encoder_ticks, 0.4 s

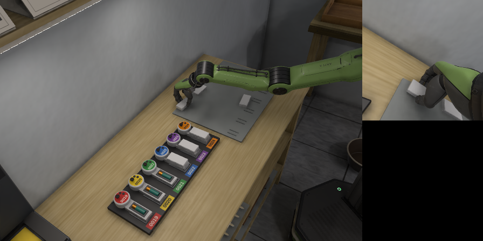R joints 50 36 49 -74 39, 617 -576 35, 0 0 -100, 48 -88 0, 28, tips 15 24 124, 23 67 125, 5 67 125, -10 40 60. Torso joints 562. Base. Camera 956 393 918, -23 -68 -70, -93 36 -5
2616,2456,2604,1205,2488,28,15,24,124,23,67,125,5,67,125,-10,40,60,562,0,0,2048

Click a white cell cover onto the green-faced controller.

2602,2504,2712,1169,2492,13,19,62,108,21,47,118,5,48,117,-10,41,57,562,0,0,2048
